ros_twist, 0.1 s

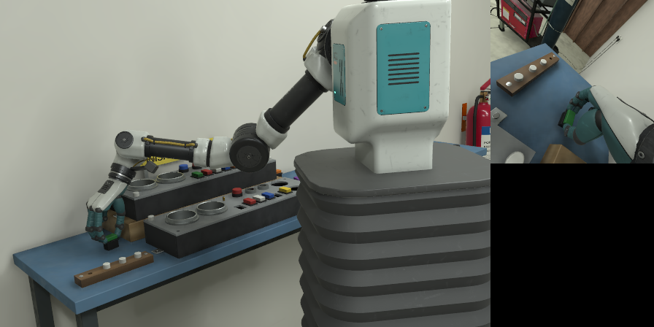R 584 -322 35, 0 0 -100, 75 66 0, 27, tips 15 27 124, 24 69 125, 6 70 125, -10 40 63, -21 39 56. Base. Camera 335 1038 535, -7 -97 -24, -99 9 -6

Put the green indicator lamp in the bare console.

twist: {linear: {x: 0.000, y: 0.000, z: 0.000}, angular: {x: 0.00, y: 0.00, z: 0.00}}
gripper: {position: 0.012}
thumb: {thumb_x: 0.000, thumb_y: 0.000, thumb_z: 0.000}
index: {index_x: 0.000, index_y: 0.000, index_z: 0.000}
middle: {middle_x: 0.000, middle_y: 0.000, middle_z: 0.000}
ring: {ring_x: 0.000, ring_y: 0.000, ring_z: 0.000}
little: {little_x: 0.000, little_y: 0.000, little_z: 0.000}
cmd_vel: {linear: {x: 0.000, y: 0.000}, angular: {z: 0.00}}
